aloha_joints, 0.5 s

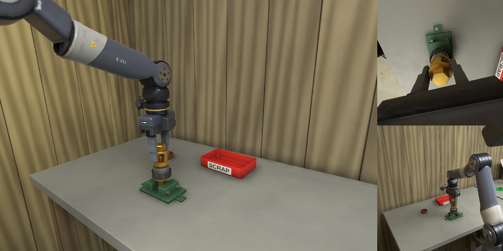R joints 21 30 81 0 70 77, 487 -162 120, -1 0 -100, 99 -13 -1, 44. Torso joints 446. Base. Camera -58 -477 374, 89 37 -27, 37 -93 -3
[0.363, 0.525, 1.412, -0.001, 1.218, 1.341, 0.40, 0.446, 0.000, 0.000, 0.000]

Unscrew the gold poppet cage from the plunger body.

[0.366, 0.527, 1.403, -0.002, 1.224, 0.218, 0.35, 0.446, 0.000, 0.000, 0.000]
